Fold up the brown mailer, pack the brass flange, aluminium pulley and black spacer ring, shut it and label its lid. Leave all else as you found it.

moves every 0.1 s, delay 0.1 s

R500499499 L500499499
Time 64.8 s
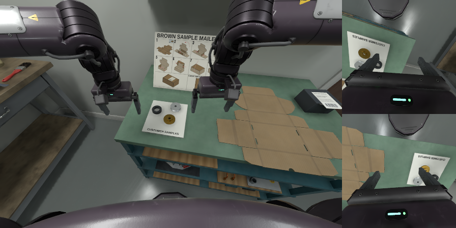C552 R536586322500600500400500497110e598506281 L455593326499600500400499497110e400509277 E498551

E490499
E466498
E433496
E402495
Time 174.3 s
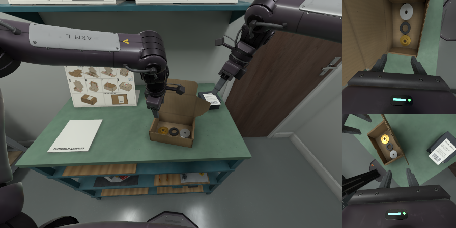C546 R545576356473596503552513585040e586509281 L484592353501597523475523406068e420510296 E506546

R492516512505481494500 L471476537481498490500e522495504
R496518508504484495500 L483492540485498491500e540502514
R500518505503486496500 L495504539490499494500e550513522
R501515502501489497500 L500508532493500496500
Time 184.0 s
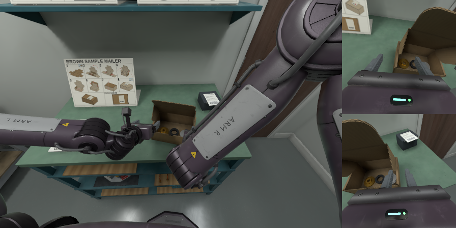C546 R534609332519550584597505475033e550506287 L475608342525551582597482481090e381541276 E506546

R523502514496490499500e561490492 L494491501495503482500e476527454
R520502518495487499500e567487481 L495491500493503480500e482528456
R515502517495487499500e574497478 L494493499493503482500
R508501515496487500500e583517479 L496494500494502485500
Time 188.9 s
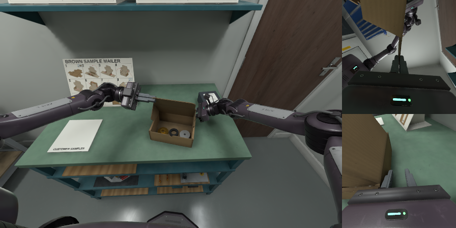C546 R523633374416550518522500598033e597559290 L486582348598500478519446582002e386557285 E506546

L494530471527501493500
L494535473529500493500
R499500499500500500500 L496537476529499493500e499501498
L496539479529499494500
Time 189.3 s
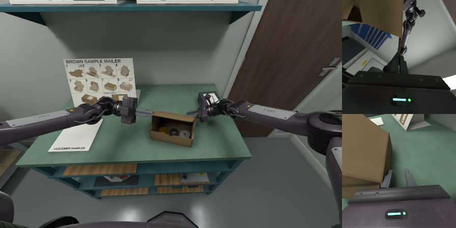C546 R524633374416551520523500597032e598559290 L482598335597499475511412546002e384557282 E506546

L498539483529499494500
R499500497 L499538486530498493500
L500533490530498493500
L501526495530498493500
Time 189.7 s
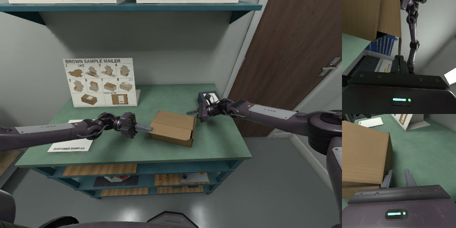C546 R524633374416550520523500597032e598559289 L481612329597500475502400510002e385559284 E506546

L503510502531498493500
L504493510531498493500
L506481519531498492500
L508477525531498492500
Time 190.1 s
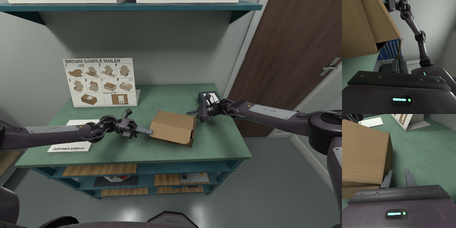C546 R524633374416550520523500597032e598559289 L482611332597500475491407465002e388559287 E506546

L508482525531498492500
L507490522530498492500
R499500497 L504495513522498494500
L502496505
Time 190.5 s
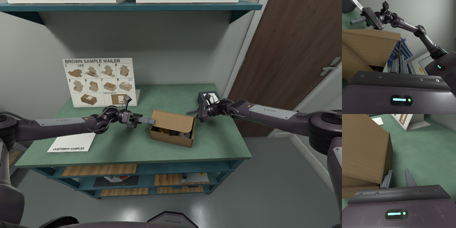C546 R524633373416550520523500597032e598558289 L484607341597500476483430431002e392560291 E506546

hold
hold
L500495496492499502500e501499500
L499491493479500505500e496496497
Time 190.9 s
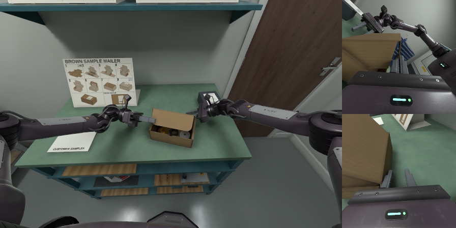C546 R524633373416550520523500597033e598558289 L484606341597500476484426435002e392559291 E506546

L499488492471500506500
L499487493469499506500
L500486495469499507500
L500486497470499507500
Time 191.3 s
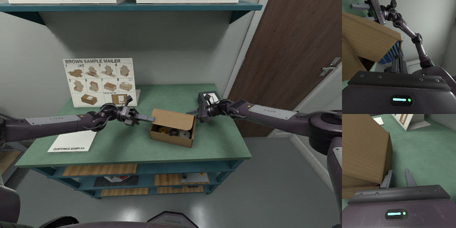C546 R524633373416550520523500597032e598559289 L484600339597501476494404474002e388557287 E506546

L501490498479499504500
L501496499491499501500
hold
hold
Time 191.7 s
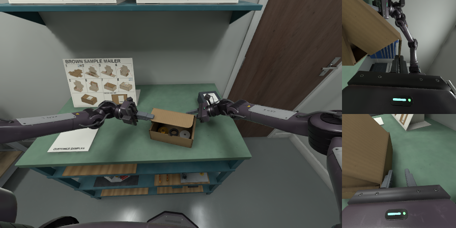C546 R524633373416550520523500597032e598559289 L483598339597500476498400493002e386556286 E506546

L501500499500499500540
L501500499500499500540
L501500499500499500540
L501500499500499500540
L501499499500499499540
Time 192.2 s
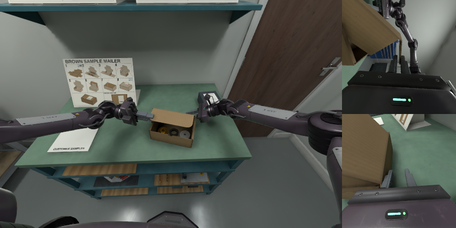C546 R523633373416550519523500597033e598559289 L483598338597500476499400494023e386556285 E506546

L501499498500499499540
hold
hold
hold
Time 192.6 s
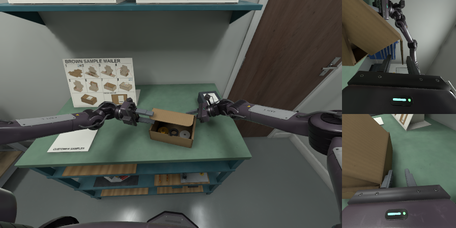C546 R524633373416551520523500597033e598559289 L484598338597499477498400494047e386557285 E506546

hold
hold
hold
L495499500
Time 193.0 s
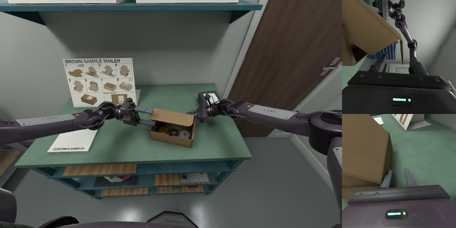C546 R524633373416550520523500597033e598559289 L483598338597499477498400494070e386557285 E506546

L481499503
L471495506499500503500
L476483505493500512500
L486471503487499520500e491465488
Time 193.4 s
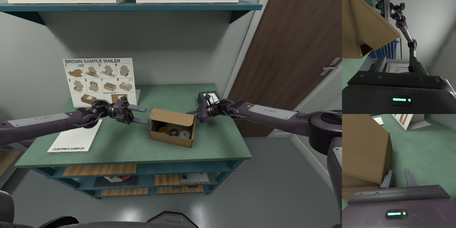C546 R524633373416551520523500597033e599559289 L473593341597509477510400501070e384553281 E506546

L493469501485497524500e493466486
L496473500484495526500
L503477503483493528500
L512479507482491529500e516469515
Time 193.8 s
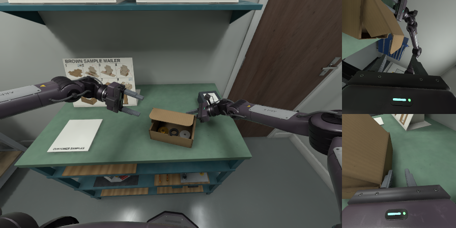C546 R524633373416551520523500597033e599558289 L472583343591537479541412524070e382537277 E506546

L520485509483488530500e524471523
L526492508484486530500
L529496507486484530500
L529499506488482530500
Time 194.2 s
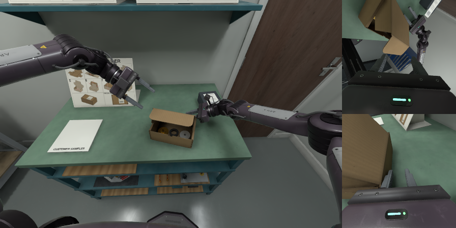C546 R523633373416550520523500597033e598559289 L484579347566573484567452557070e394524286 E506546

L529499504490479529500
L530500502491478528500
L530501500494477527500
L529502497496476527500e566474512
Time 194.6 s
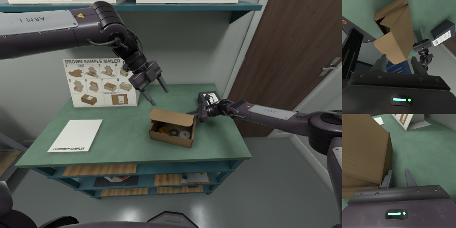C546 R523633373416550520523500597033e598559289 L496579348534594492555487583070e416511294 E506546

L529503495498475526500e571478508
L529503494501475525500e577483502
L535505491502480520500e575492499
L543506489502487512500e566502499
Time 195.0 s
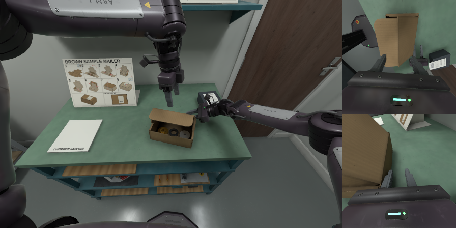C546 R523633373416550520523500597033e598559289 L511581346503600499526500596070e447503295 E506546

L533505490501494506500
L512502495
hold
hold
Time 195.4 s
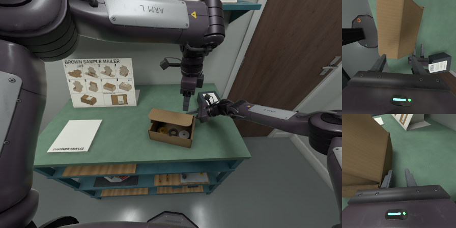C546 R523633373416550520523500597033e597559289 L517582344499600500523500597070e457504295 E506546

hold
hold
L500513495500501500500
L498527492500502499500
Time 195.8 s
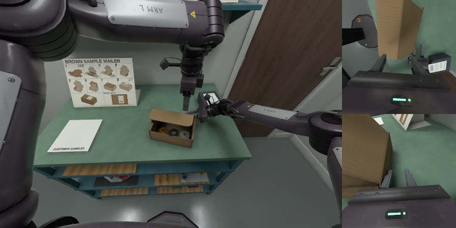C546 R523633373416550520523500597033e598559289 L517584344500600500524500597070e457505296 E506546

L496532492500502499500
L495531494
L497527493
L498522492501501500500
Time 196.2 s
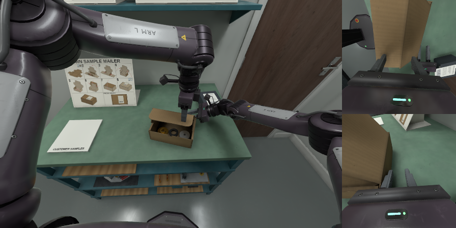C546 R523633373416550520523500597033e598559289 L516598341500600500526500597070e453510300 E506546

L498520494
L498520497501500499500
L500519503502500499500
L501517509504500499500e505508504
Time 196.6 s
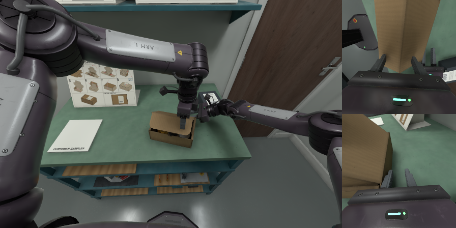C546 R523633373416550520523500597033e598559289 L516608341501600502526498596070e452514303 E506546

L502516511507500498500
L501514509510500497500
L499512503512500497500
L498510497514500496500
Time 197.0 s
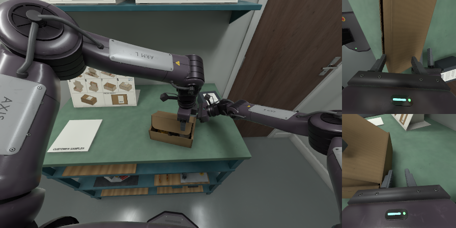C546 R523633373416550520523500597032e598559289 L517614343505598517526482595070e450516304 E506546

L497510494515500496500
L497510494515500496500
L498506496509500497500
L499502498503500499500
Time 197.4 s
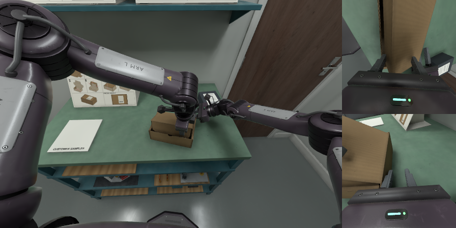C546 R523633373416550520523500597032e598559289 L516617341509594532525466591070e445516305 E506546

hold
hold
L498494493496500501500
R499499500 L497489485492500502500
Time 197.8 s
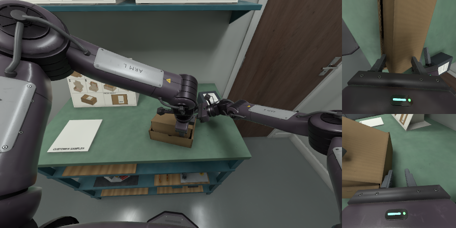C546 R523633373416550520523500597033e598559289 L516616340508595530525469592070e445516305 E506546

R500499504 L496488481492500502500e499493496
R504498509499502501500 L494491480494500502500e498493496
R516492509492512507500 L495500485496500501500
R528486507485523513500 L497511490
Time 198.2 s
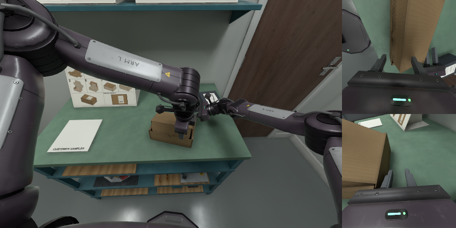C546 R529631377415546526534511593033e599561288 L515614333506597522525477594070e444513303 E506546

R533483502481527517500 L498516492498500500500
R532482498481526521500 L499519493
R530482494481524523500 L499518495
R528483490482522524500 L498517496
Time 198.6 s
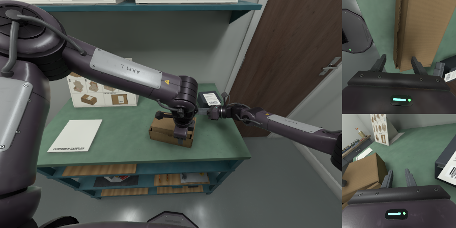C546 R542623376417530548556550566033e613566274 L514622331506598520525479594070e444517305 E506546

R528485490482522524500 L498512498500500500500
R529487492481522524500 L499508499
R529488496481523524500 L499506499
R530491501482523524500 L499505499
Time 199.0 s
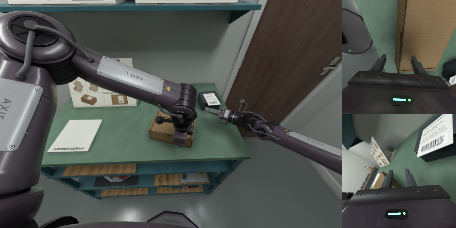C546 R556618374429518568547584527033e621571259 L514625331506598520525479594070e445520307 E506546

R530494506483523525500
R529496511484523526500
R526499518487521527500
R522502521490518525500
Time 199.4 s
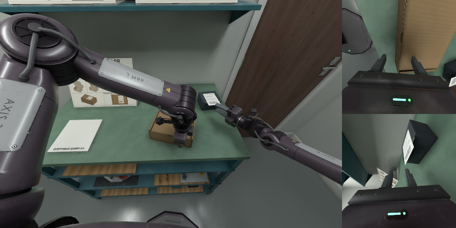C546 R567617379447511584518598499033e622576253 L514626331506598520525479594070e445520307 E506546

R512503513495511516500
R503500504
R499499499500501500500e499498504
hold
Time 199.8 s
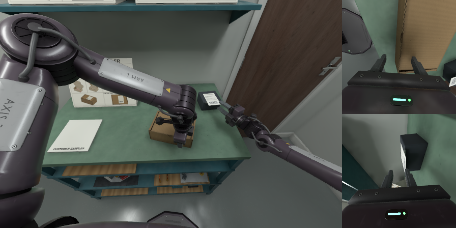C546 R571618382454508589504600493033e621579254 L514626331506598520525479594070e445520307 E506546

R499499499
R498501500 L499498500500500500460
R497506504 L499486500e500492496
R496510507499500500500 L499472500500503501500e497484492
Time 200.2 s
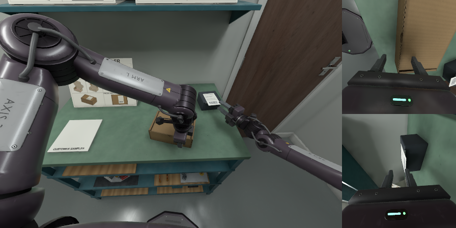C546 R570620384454508589504600493033e620579255 L514622331506598520526479594070e445519306 E506546

R494511509 L498468506499516504500e498482490
R493509511 L497472513498531506500e503482489
R492506513 L496477520497539507500
R492503513 L497480524497541508500
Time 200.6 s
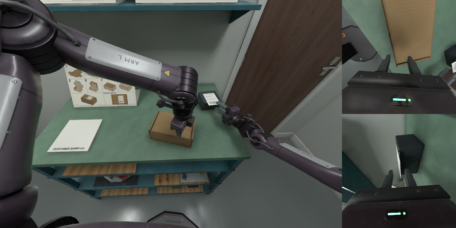C546 R568624389454509588504600492033e616582261 L513610338504599514568487572030e445510301 E506546

R495501508 L498484525497541507500
L499487525497542506500e521493494
L499488526498542505500e520499498
L498490527499542504500e516511506
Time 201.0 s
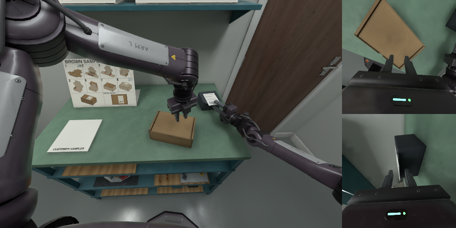C546 R567624391454509588504600492033e614583262 L513605350502600508598497518030e452508299 E506546

L496492529498541503500e515518510
L496493529498537503500e517519509
L497495517499523501500e514513506
L499498504500508500500
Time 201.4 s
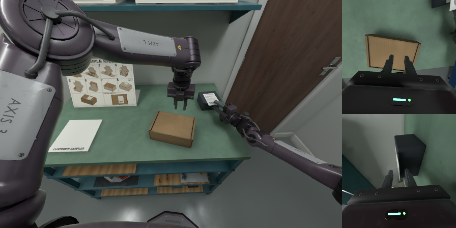C546 R567625391454509588504600492033e615583262 L512602359501600504597500475030e458513301 E506546

L499498498
hold
hold
hold
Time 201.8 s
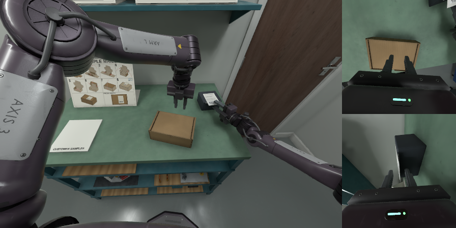C546 R567624391454509589504600492033e615583262 L512602359502600505597500474030e458513302 E506546

R498500500 L498501500
R497499500 L497501500
L497500499
hold
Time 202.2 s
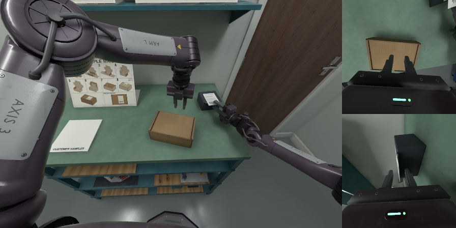C546 R567624391454509588504600492033e614583262 L512603360502600505597500474030e457513302 E506546

hold
hold
R500499499500500500467
hold
R499499499
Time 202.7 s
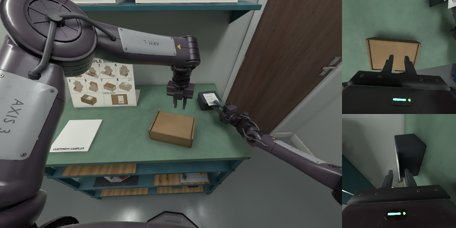C546 R567624391454509588504600492024e614583262 L512602360502600505597500474030e457513302 E506546

hold
hold
hold
R499498497
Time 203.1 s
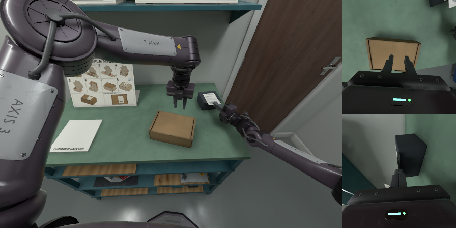C546 R567624391454508589503600492000e614583262 L512602360502600505597500474030e457513302 E506546

R499493494
R500487491
R500483490
R500484488
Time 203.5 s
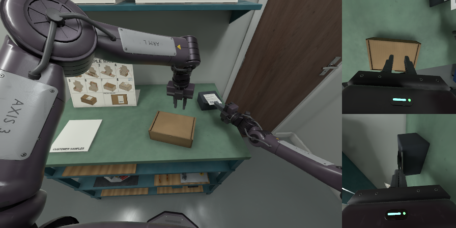C546 R567620388454509589504600492000e617581259 L512602360502600505597500474030e457513302 E506546

R500485486
R501485484
R501484483
R494485479500501499500
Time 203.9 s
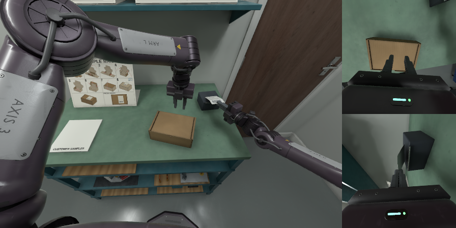C546 R568612381455509589504600492000e622576253 L512603360502600505597500474030e457513302 E506546

R479488473501502499500
R467492469501504499500
R461495469501506499500
R460498471501506499500
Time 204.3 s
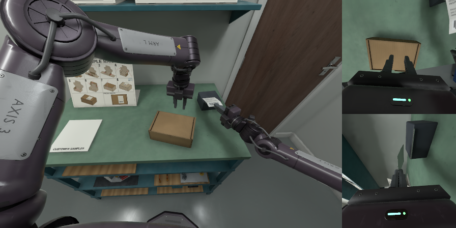C546 R553610368461509592505600492000e624576248 L512602360502600505597500474030e457513302 E506546

R460499472501506499500e493512506
R461499472501507499500e490516509
R460500471501508500500e485524512
R460500471501508500500
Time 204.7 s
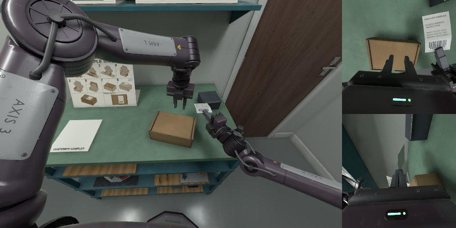C546 R536610356472508596505600493000e620583251 L512603360502600505597500474030e457513302 E506546

R459499472500508500500
R458499474500509501500
R457499476500509502500
R456499479499509502500
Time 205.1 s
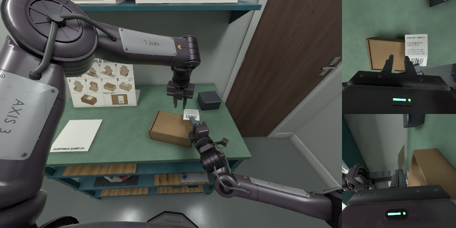C546 R521610346482509598502600492000e605601257 L512603360502600505597500474030e458514302 E506546

R454501483500508501500e435545505
R462501489500506500500e443537495
R481500495e470519494
hold
